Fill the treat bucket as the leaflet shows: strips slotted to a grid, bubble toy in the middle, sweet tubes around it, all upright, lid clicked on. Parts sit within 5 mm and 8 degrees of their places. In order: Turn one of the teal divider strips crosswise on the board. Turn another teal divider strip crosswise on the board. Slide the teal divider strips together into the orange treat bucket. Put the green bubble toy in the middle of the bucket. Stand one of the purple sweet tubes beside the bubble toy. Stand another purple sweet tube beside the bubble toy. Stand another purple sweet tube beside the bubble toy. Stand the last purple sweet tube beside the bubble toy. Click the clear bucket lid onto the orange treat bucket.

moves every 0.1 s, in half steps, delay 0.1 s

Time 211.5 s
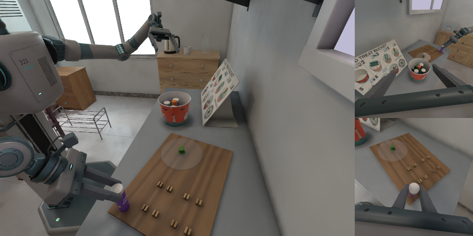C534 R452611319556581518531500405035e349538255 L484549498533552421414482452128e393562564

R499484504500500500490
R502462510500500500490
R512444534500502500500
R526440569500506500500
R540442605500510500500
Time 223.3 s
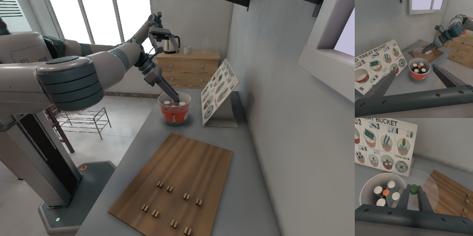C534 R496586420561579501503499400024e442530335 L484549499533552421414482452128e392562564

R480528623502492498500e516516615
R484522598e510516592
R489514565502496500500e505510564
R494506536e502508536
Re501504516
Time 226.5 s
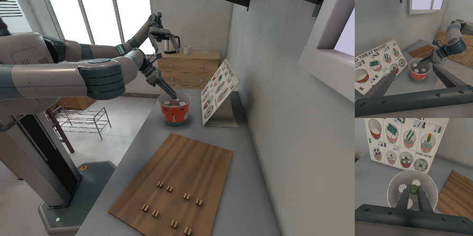C534 R493597446563577505508500400024e446538358 L484550499533552421414482452128e393562564

R496496499499500504500
R496492499
R496490499
hold
hold
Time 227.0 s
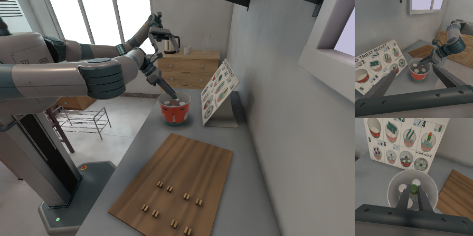C534 R493597446561579505508500400024e446537358 L484549499533552421414482452128e393562564

hold
hold
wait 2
R498498498
R498502498
R498504498
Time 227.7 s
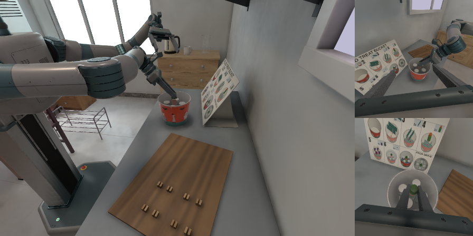C534 R493596446561579504508500400024e446537358 L484549499533552421414482452128e393562564

R498502498502500498532
hold
hold
R497500496500500500500
R497496496
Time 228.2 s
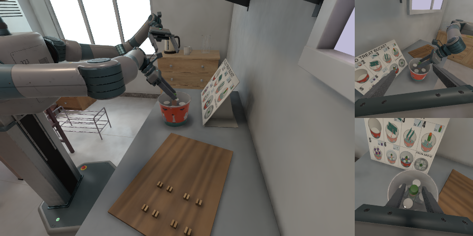C534 R493597446562578505508500400056e446538358 L484549499533552421414482452128e393562564

R497476496
R495450497
R486430492
R471420483
R444420467
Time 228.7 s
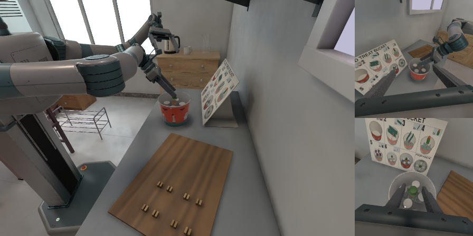C534 R492591446562578505508500400056e446534358 L484549499533552421414482452128e393562564

R421418451500500500507e493446457
R403420442e490444453
R398424440500500500524
R410436446
R430452457
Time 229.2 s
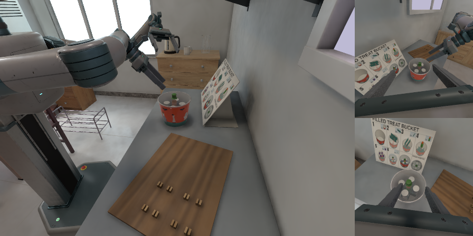C534 R478575438562578506508501400080e444524350 L484549499533552421414482452128e393562564

R455468473498500502500
hold
hold
hold
hold
